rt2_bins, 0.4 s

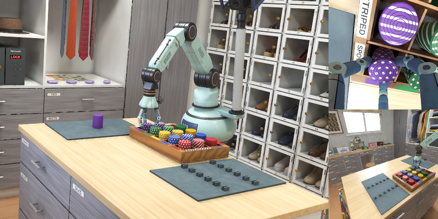R 493 173 75, -1 0 -100, 27 96 0, 48, tips 0 -32 146, 28 16 146, -27 16 146. Base. Camera 1680 1922 601, -58 -79 -20, -81 57 10

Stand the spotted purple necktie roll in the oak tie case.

0 128 128 128 128 128 128 150 128 119 129 138 134 130 118 133 130 128 128 128
